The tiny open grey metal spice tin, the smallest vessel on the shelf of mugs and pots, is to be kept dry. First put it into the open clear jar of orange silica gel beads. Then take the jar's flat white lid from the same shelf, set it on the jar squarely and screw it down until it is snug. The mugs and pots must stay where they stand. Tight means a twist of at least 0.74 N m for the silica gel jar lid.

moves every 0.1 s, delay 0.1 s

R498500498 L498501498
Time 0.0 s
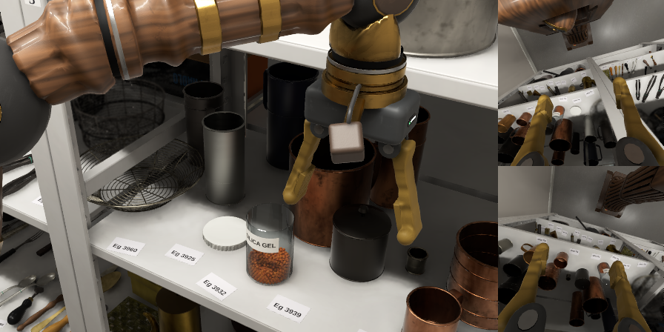C531 R525586366499600500415499553100e451545340 L417578405500600500415499553100e342543403

R499502499501505499500 L506509501497501497500
R501509501504512498500 L517523506492502492500
R503520504508524496500 L530540509485503487500
R505529508513535495460 L538551510480502482500
R506536510516544496460 L543556507476500479500
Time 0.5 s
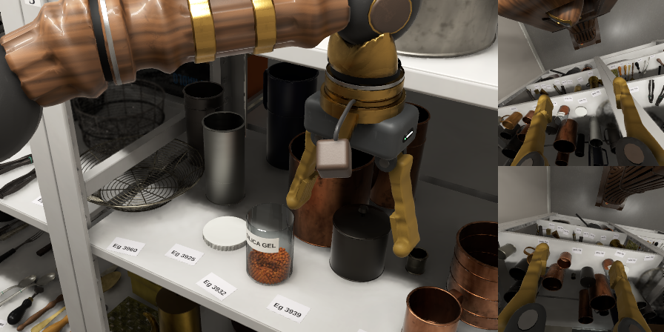C531 R526589366502600505424499564097e449545341 L423585407507599492417511554100e342545407

R506539511519549497460e498510525 L546558503474498476500e511542566
R507540510521551500471e500511526 L548555498471494474500
R508541511523551502500e504512527 L549552495469490473500
R510540514524551505500 L549545496467484473500
R512539516524550507500 L548539498466479474500
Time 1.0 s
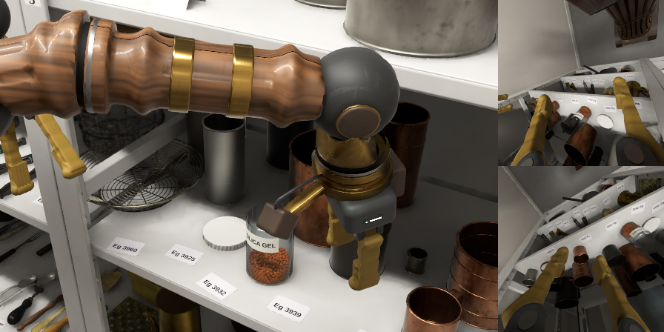C531 R529605372513596526477478595042e443545345 L441607409538583459424553538100e342557428

R514538520524549510500 L547532503465473476500
R517536524524549512500 L546527510465469479500
R520535530524548515500e530524530 L545524520465464483500
R523533535524547517500e534528532 L543523530465461487500
R526531540523546520500e537532534 L541525540466457491500
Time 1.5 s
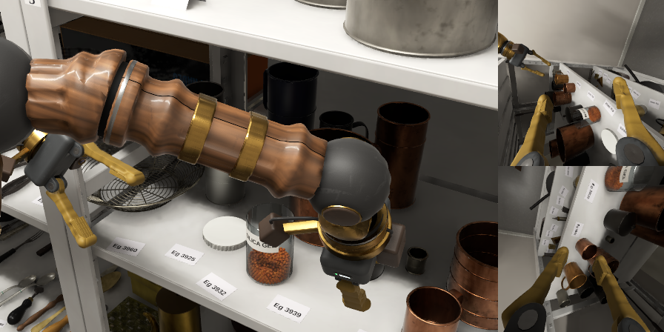C531 R535620382522587543542451577042e446548350 L459619412575545451441578481100e342576445

R529529545523545521500e540536535 L538528548467455495500
R531527550522544523500e542541536 L534531554468454498500
R534526554522543524500e544546536 L531535557469454501500
R535525558522542526500e545551534 L527539558470455504500
R536524559522541526500e546556532 L524541557470455506500
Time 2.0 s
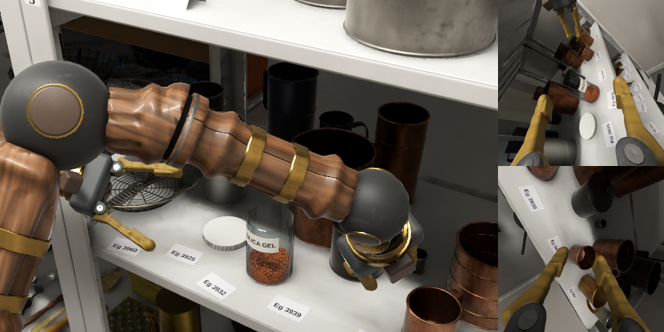C531 R547631400527581553588457522042e457558360 L474630431596527487473559424100e348590451

R534523558521539526500 L520541553471457507500
R532522555520537526500 L517539547473458507500
R526519546517531523500 L514535540475460507500
R520514536514524518500 L513532533476462507500
R512509522509516511500 L511527525477465506500
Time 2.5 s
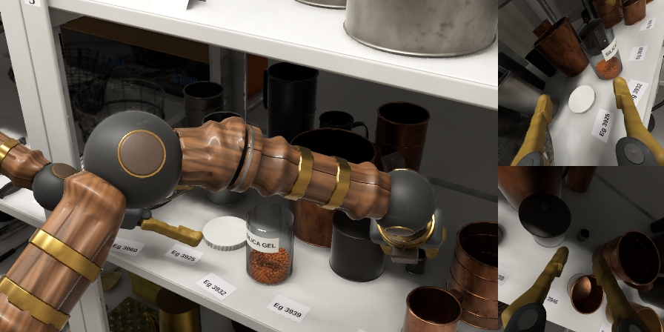C531 R560640422527576559594491468042e471573368 L482645451588538527518526405100e361595449

R505503511 L510522518479468505500
R500500503503504502500 L508517511481472503500
L507513506483475502500
L505509502487481502500
L503505499
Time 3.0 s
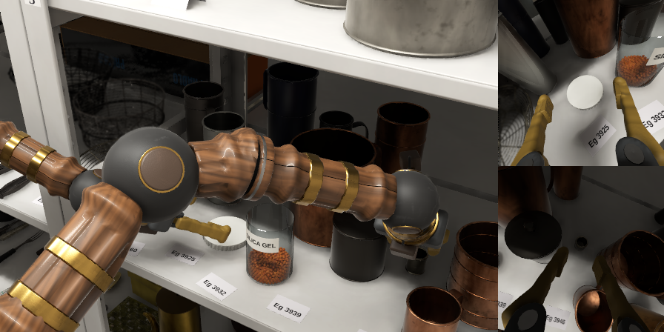C531 R563642427528574560590500457042e474578369 L486653458571552547553503415100e374596442

hold
L498501498499498500500
hold
L498500498
hold
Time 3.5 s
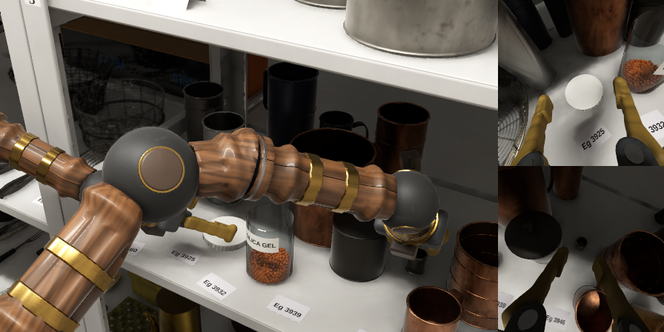C531 R563642427528574561591500457042e474578369 L487654458567555549559500419100e377596439

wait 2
R498498496 L497499496
R498498496
hold
L497500497
hold
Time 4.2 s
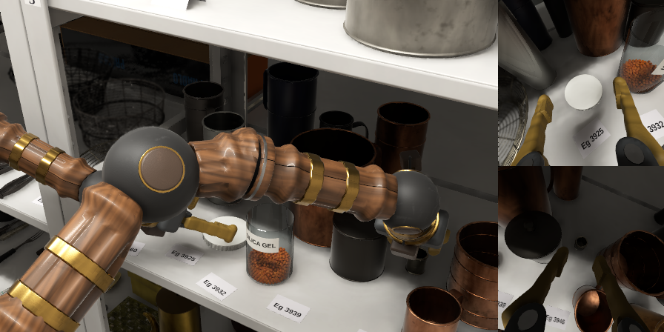C531 R563642427528574561591500458042e474578369 L487654458568555549559500419100e377596439

hold
hold
R500503502 L503506502
R503508507501501499500 L508512506
R507515515502502499500 L513519511
R510520519503503499500 L515523513
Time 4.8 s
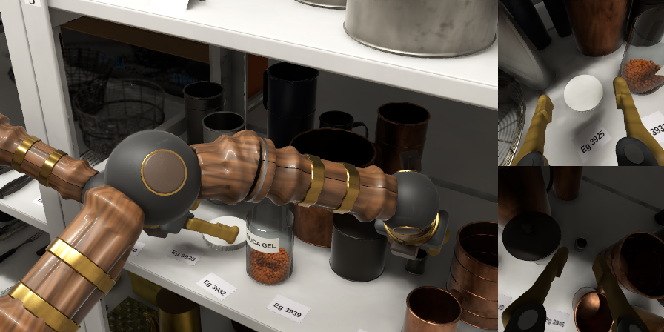C531 R564643428529574561590500457042e475579369 L488656459568555549559499419100e378597439

R509521519503503499500 L513523512
R508519515 L509521508
R505518511 L504514503
R504518508
R503520506500501500500 L498503499500500501500
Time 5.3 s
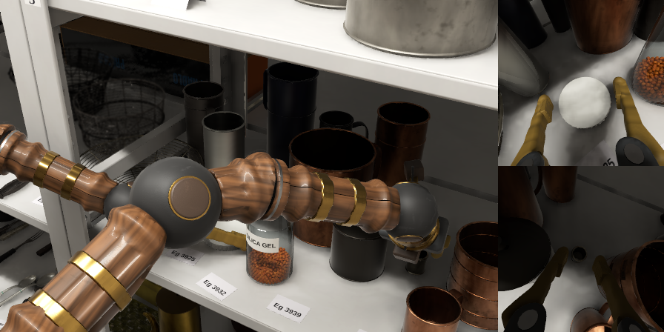C531 R568651436531573561589500455042e479588371 L494663464568555549559500419100e383605437

R503520504
R502519502 L497501498
R501517500500501501500
R499512497
hold
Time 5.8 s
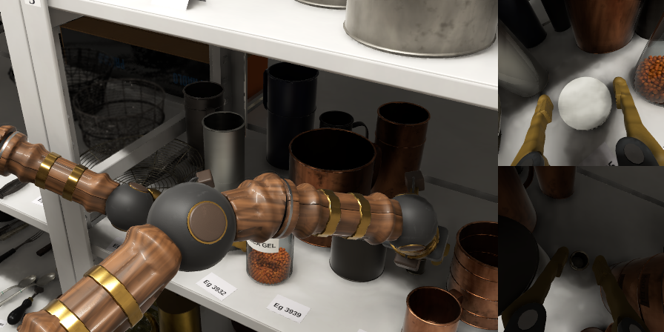C531 R570658440531573561589500455042e483596372 L494664464567555549559500419100e384605437

hold
hold
hold
R496504489500502501478 L497500497500500500468
hold
hold
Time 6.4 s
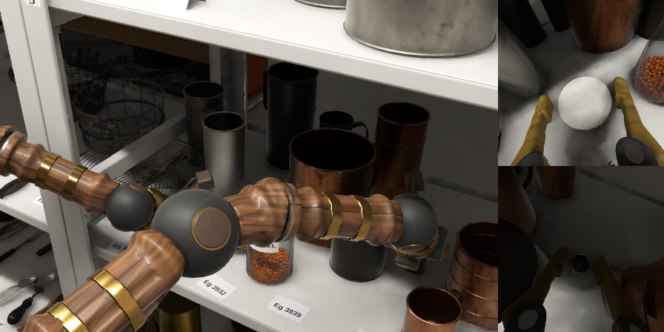C531 R570658441531573562589500455042e484598372 L494664464567555549559500419096e384605437

R496503489
hold
R496503489500501500492
R496499487e508524500 L496496497
R494490486 L496487497
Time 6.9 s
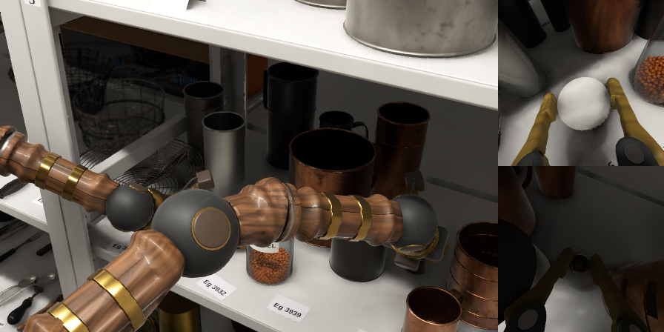C531 R570659441531572562589500455028e484598372 L494664464567555549559500419083e384605437

R492478482 L492476494
R488466479500501500500 L487467489
R485457470500501500500 L480462483
R481451463 L475461479
R475448462e481470497 L473461477
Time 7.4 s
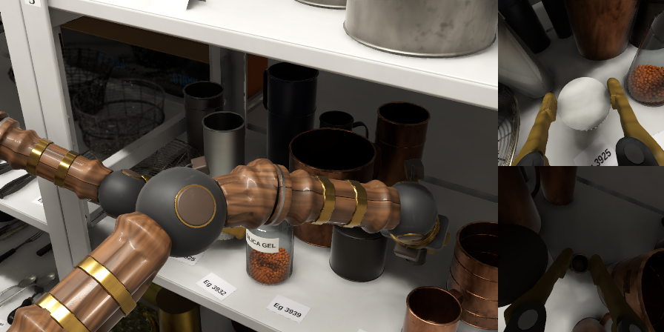C531 R568650438532572562589500455028e479589372 L492655462568555549559500419083e381599438

R466449466 L472462476
R455455479 L472462476
R443466493500501500500 L471463476500500500500e484476499
R435478506 L473465478e485479499
R430488515500502500500 L477470480
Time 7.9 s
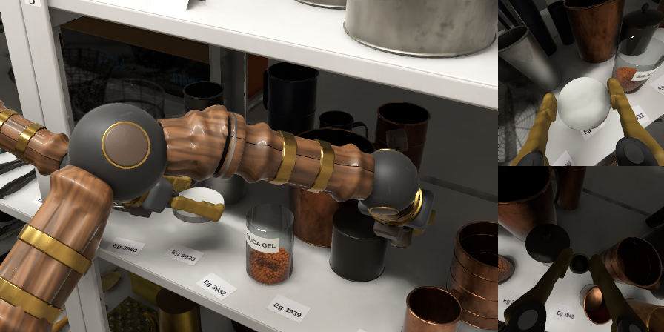C531 R556632427532572562589500454028e464570370 L482640454568555549559500419083e372586439

R429494520e455491510 L483479485
R429497522500502501500e462488501 L490488491
R430498521500502501500e470486494
R432497520500502501500e475488492
R439497518e482492494 L498499497
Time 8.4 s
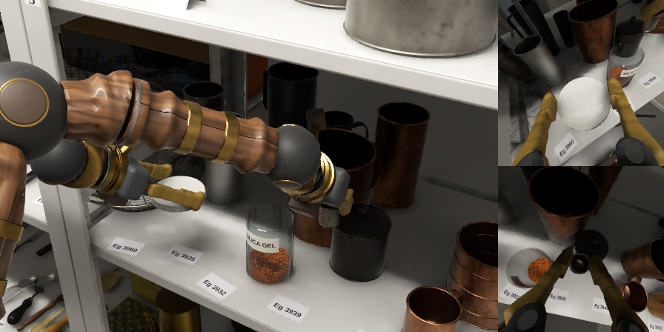C531 R530629435534572561587500451028e443561369 L476632449568555549559500419083e367579437

R450498515500501500500e491498498
R466498509e499503504
R481499504e505508509
Re509511513
hold
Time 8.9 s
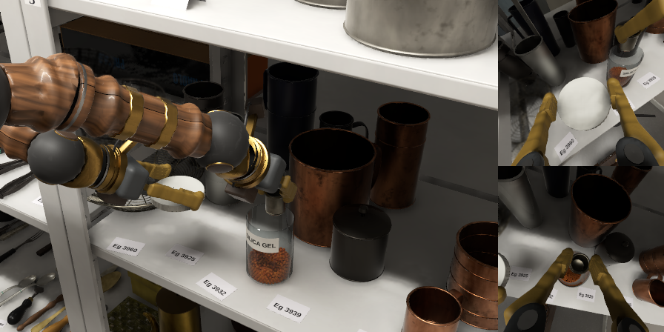C531 R512628441535572560586499450028e434554363 L476632449568555549559500419083e367579437

R498500497
hold
hold
R499507496e519513514
R500515496e528511511
R500525496500501500500e539510507
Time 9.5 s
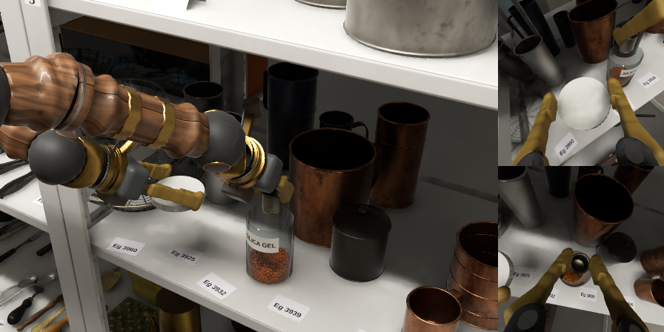C531 R511629441535572560587500450028e435554362 L476632449568555549559500419083e367579437

R500531495e547511505
R500531495e546514507
R500527495e539517510
R500518495e525518515
R499510496500500500510e512517520
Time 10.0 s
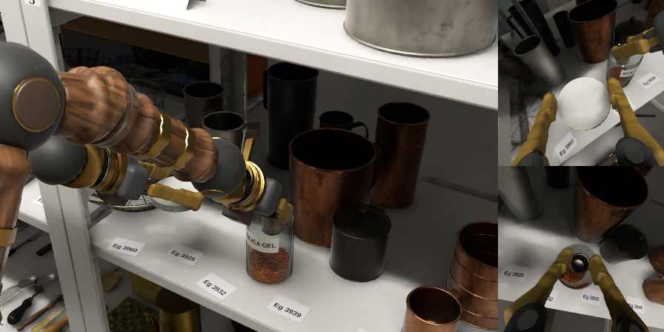C531 R511639441535572559586499449028e449552357 L476632449568555549559500419083e367579437

R499504496500500500507
hold
R500502495
hold
hold
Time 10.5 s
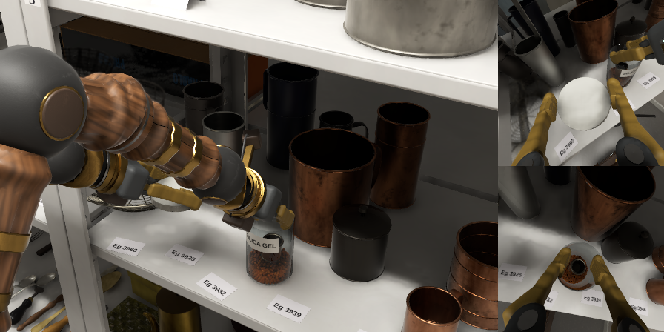C531 R511641441535572559587499450034e453553356 L476632449568555549559500419083e367579437

R500502495501501500492
hold
hold
hold
R499500496
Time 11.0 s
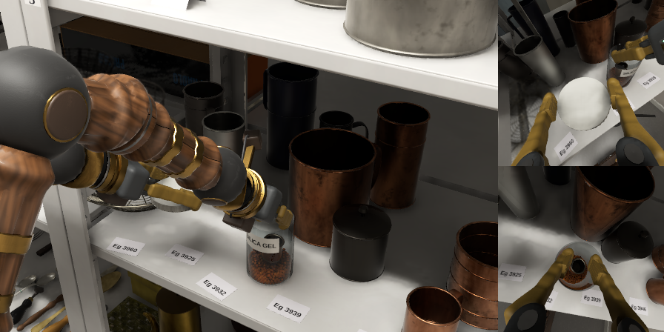C531 R511641441535572559586499450026e454553355 L476632449568555549559500419083e367579437

R499492496
R500484495499498499500
R502477489494489493500
R504476482486478485500
R507481472478465477500
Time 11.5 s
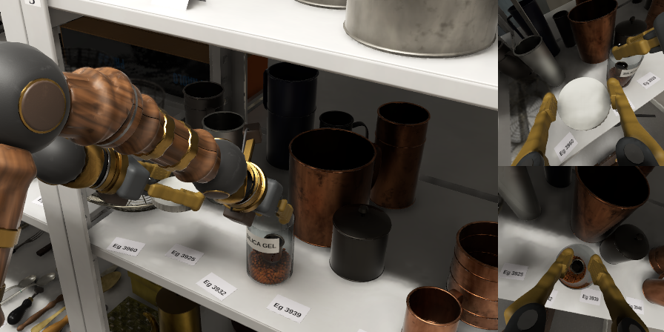C531 R511637441535573559588498452026e448552357 L476632449568555549559500419083e367579437

R510488465472455472500 L499499497
R511493461469448470500
R511496461468444470500
R510497464468442471500
R508499468469440473500
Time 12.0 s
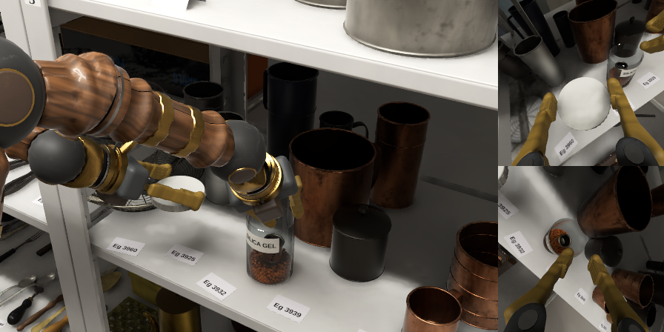C531 R515632429529581552590459513026e446549352 L476632449568555549559500419083e367579437

R507500472470439475500
R506500475471437476540
R505501477473436478540
R504501479474435480540
R503502480475434483540
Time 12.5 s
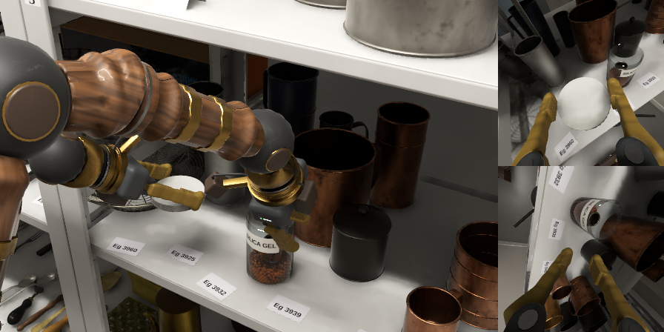C531 R518632419521590538530457585036e453548347 L476632449568555549559500419083e367578437

R504502481476433484540
R503503482478432487525
R503502482479431488500
R503502482480431491500
R503502482481430492500
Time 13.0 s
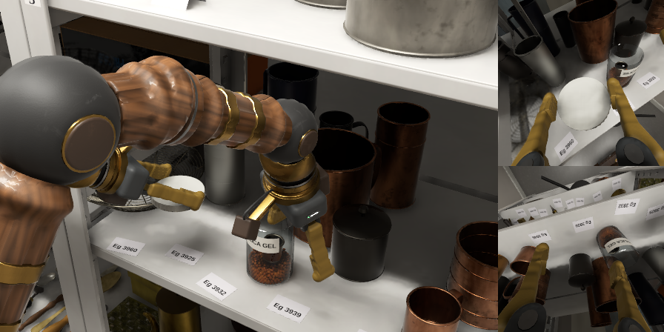C531 R519634413513596524443488581100e464550341 L476632449568555549559500419083e367578437

R503503482483430495500
R503502483484429497500
R503502483486431499500
R502502484487436501500
R501501486490447502500
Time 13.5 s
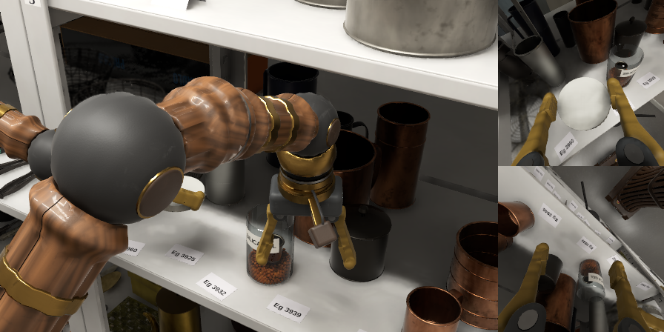C531 R521635407504600508400504501100e476555337 L476632449568555549559500419083e367578437

R500501489493460502500
R500500492496476502500
R499499494498488501500
R499499497
hold
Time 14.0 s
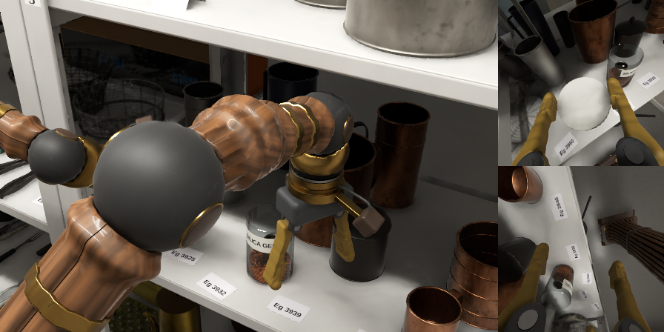C531 R522635404499600500413499451100e482559335 L476632449568555549559500419083e367578437

hold
hold
hold
hold
hold
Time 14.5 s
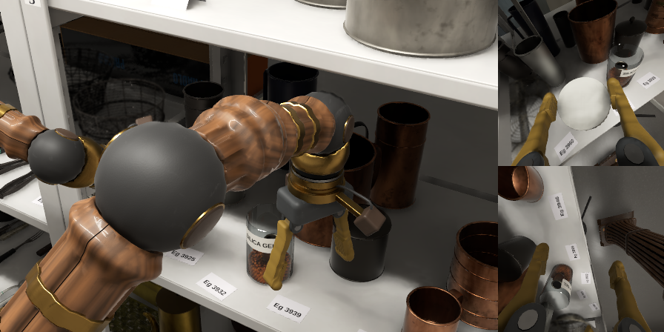C531 R522635404499600500413499450100e482559336 L476632449568555549559500419083e367578437

L505500496500501500500
L514500494500503500500
L528501490500506500500
R499499497 L539501488500509500500
L549501485500512500500
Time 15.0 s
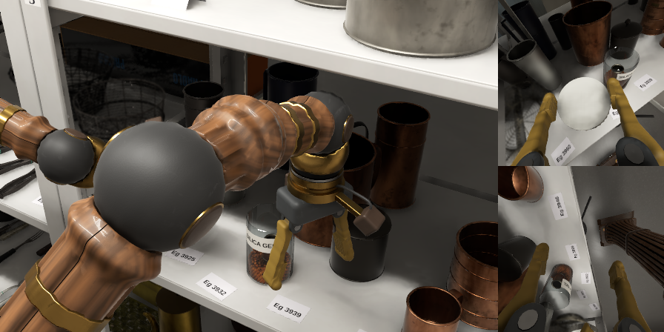C531 R522635404499600500413499450100e482559336 L481632447569555547556500417083e369579436

L554501483500514500500
L557501482500515500500
L556501482500514499500
L550501483500513499500
L540501485500511499500
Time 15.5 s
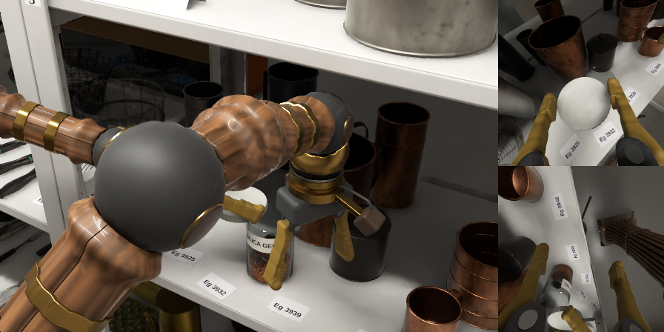C531 R522635404499600500413499450100e482559335 L503633442576556534541500409083e383587430

L525505489
L512510492
L503513494
L498513495
L496509496
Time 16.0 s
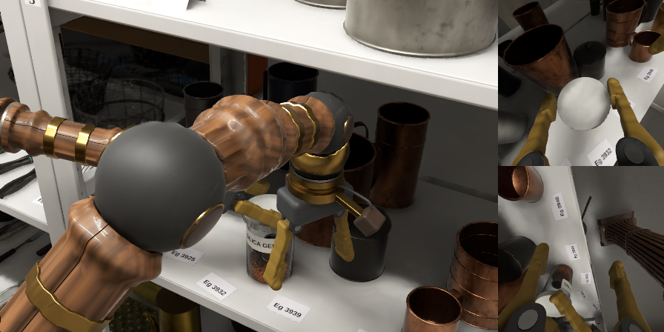C531 R522635404499600500413499450100e482559335 L512636440578555528534500406083e391595425

hold
hold
hold
hold
hold
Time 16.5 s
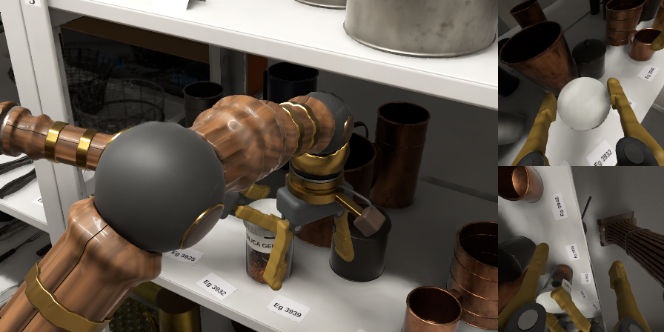C531 R522635404499600500413499450100e482559335 L512638440579555528533500406083e392596425

hold
hold
hold
hold
L495501497500500500517
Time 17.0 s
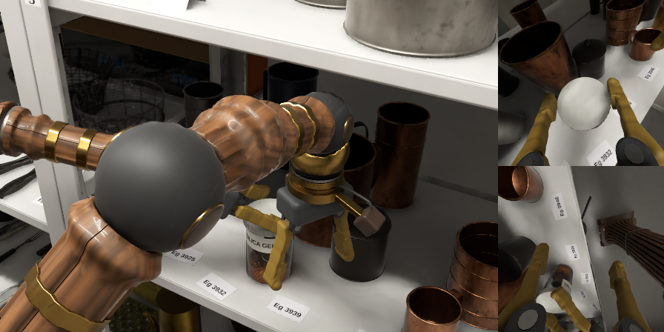C531 R522635403499600500413499450100e482559335 L512638440579555528533500406083e392596425

hold
hold
L496499496
L495500496501500498500
L494506497503500493500
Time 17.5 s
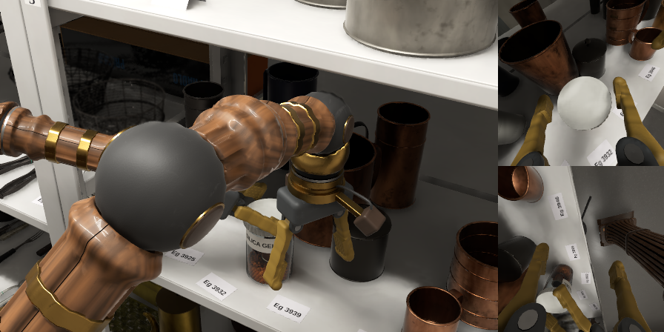C531 R522635404499600500413499450100e482559335 L512638440579555528533500406100e392596425

L492513497505499486500
L493519497507500482500
L494522496507501479500
R498499500500496499500 L498523496508501478500
R496499505500487499500 L502525498508501478500
